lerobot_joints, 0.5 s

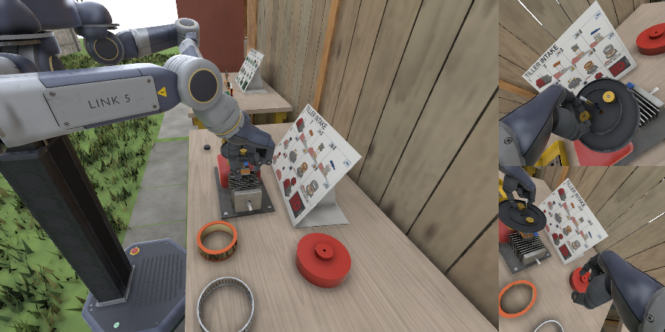R joints 81 93 -89 108 92 -53 3, 463 -290 321, 0 0 -100, 90 43 0, 22, tips 14 21 125, 16 72 125, 7 43 74, -10 41 66, -22 39 60. L joints 24 94 -112 102 48 -61 89, 501 45 221, 0 1 -100, -99 12 0, 8, tips 16 -31 124, 15 -64 125, 6 -44 69, -10 -40 61, -21 -39 56. Torso joints 636. Base. Camera 380 -688 606, 18 81 -56, 98 -20 1
{"right_j1.pos": 80.7, "right_j2.pos": 93.0, "right_j3.pos": -89.2, "right_j4.pos": 108.4, "right_j5.pos": 91.5, "right_j6.pos": -52.9, "right_j7.pos": 2.8, "right_grip.pos": 23, "right_thumb_x.pos": 14.3, "right_thumb_y.pos": 21.2, "right_thumb_z.pos": 124.8, "right_index_x.pos": 15.5, "right_index_y.pos": 72.5, "right_index_z.pos": 125.4, "right_middle_x.pos": 6.5, "right_middle_y.pos": 43.3, "right_middle_z.pos": 74.0, "right_ring_x.pos": -9.6, "right_ring_y.pos": 40.7, "right_ring_z.pos": 65.6, "right_little_x.pos": -21.7, "right_little_y.pos": 39.1, "right_little_z.pos": 59.6, "left_j1.pos": 24.0, "left_j2.pos": 93.7, "left_j3.pos": -112.0, "left_j4.pos": 101.9, "left_j5.pos": 48.4, "left_j6.pos": -60.9, "left_j7.pos": 88.5, "left_grip.pos": 8, "left_thumb_x.pos": 15.9, "left_thumb_y.pos": -30.9, "left_thumb_z.pos": 123.6, "left_index_x.pos": 15.2, "left_index_y.pos": -63.6, "left_index_z.pos": 124.8, "left_middle_x.pos": 6.4, "left_middle_y.pos": -43.9, "left_middle_z.pos": 69.4, "left_ring_x.pos": -9.6, "left_ring_y.pos": -40.3, "left_ring_z.pos": 61.3, "left_little_x.pos": -20.6, "left_little_y.pos": -39.4, "left_little_z.pos": 55.6, "t1.pos": 635.5, "forward.pos": 0.0, "left.pos": 0.0, "turn_left.pos": 0.0}

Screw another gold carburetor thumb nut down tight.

{"right_j1.pos": 80.7, "right_j2.pos": 93.2, "right_j3.pos": -89.0, "right_j4.pos": 108.4, "right_j5.pos": 91.7, "right_j6.pos": -53.0, "right_j7.pos": 2.8, "right_grip.pos": 23, "right_thumb_x.pos": 13.7, "right_thumb_y.pos": 20.8, "right_thumb_z.pos": 124.8, "right_index_x.pos": 15.5, "right_index_y.pos": 72.6, "right_index_z.pos": 125.4, "right_middle_x.pos": 6.5, "right_middle_y.pos": 43.3, "right_middle_z.pos": 74.2, "right_ring_x.pos": -9.6, "right_ring_y.pos": 40.7, "right_ring_z.pos": 65.7, "right_little_x.pos": -21.5, "right_little_y.pos": 39.1, "right_little_z.pos": 59.7, "left_j1.pos": 30.0, "left_j2.pos": 102.4, "left_j3.pos": -120.6, "left_j4.pos": 97.1, "left_j5.pos": 79.0, "left_j6.pos": -24.2, "left_j7.pos": 31.2, "left_grip.pos": 9, "left_thumb_x.pos": 15.6, "left_thumb_y.pos": -29.5, "left_thumb_z.pos": 123.6, "left_index_x.pos": 15.0, "left_index_y.pos": -65.2, "left_index_z.pos": 124.7, "left_middle_x.pos": 6.5, "left_middle_y.pos": -43.9, "left_middle_z.pos": 69.0, "left_ring_x.pos": -9.5, "left_ring_y.pos": -40.2, "left_ring_z.pos": 61.1, "left_little_x.pos": -20.4, "left_little_y.pos": -39.5, "left_little_z.pos": 54.5, "t1.pos": 634.1, "forward.pos": -0.1, "left.pos": 0.0, "turn_left.pos": 0.0}
